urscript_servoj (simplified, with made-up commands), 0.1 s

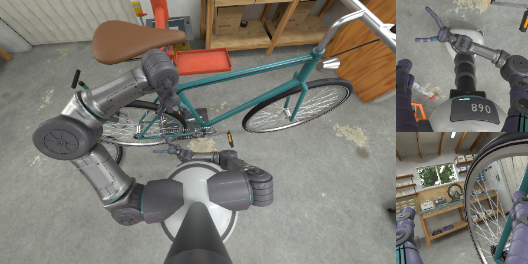R joints 31 3 92 72 52 -46 -97, 272 165 939, 41 79 46, 91 -35 -21, 83, tips 0 -50 96, 8 49 97, -8 49 97. L joints 141 19 79 88 138 98 -22, 268 43 1209, 0 0 -100, 0 -100 0, 83, tips 0 50 96, 8 -49 97, -8 -49 97. Torso joints 368. Camera 38 -7 1583, 39 -5 -92, -12 -99 0
right: servoj([0.5406, 0.0444, 1.5981, 1.2628, 0.9035, -0.8031, -1.6989])
right: rq_move(0)
right: set_thumb([0.000, -0.050, 0.096])
right: set_index([0.008, 0.049, 0.097])
right: set_middle([-0.008, 0.049, 0.097])
left: servoj([2.4616, 0.3256, 1.3766, 1.5387, 2.4039, 1.7176, -0.3782])
left: rq_move(0)
left: set_thumb([0.000, 0.050, 0.096])
left: set_index([0.008, -0.049, 0.097])
left: set_middle([-0.008, -0.049, 0.097])
set_torso([0.368])

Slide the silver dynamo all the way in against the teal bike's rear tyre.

right: servoj([0.5533, 0.0381, 1.5980, 1.2462, 0.9032, -0.8056, -1.6833])
